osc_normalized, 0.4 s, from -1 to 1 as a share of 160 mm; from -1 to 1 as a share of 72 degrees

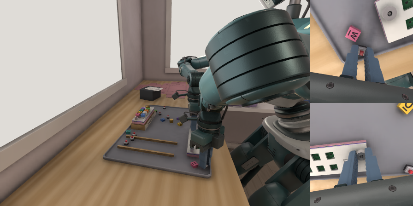R 289 -63 42, 0 1 -100, -1 -100 -1, 14. L 271 155 26, 0 0 -100, -69 -72 0, 13. Base. Camera 376 629 390, 11 -94 -33, -99 -12 0

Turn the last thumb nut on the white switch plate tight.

[0.001, -0.002, -0.001, -0.001, 0.005, -0.512, 0.47, 0.000, 0.000, 0.000, 0.000, 0.000, 0.000, 1.00, 0.000, 0.000, 0.000]
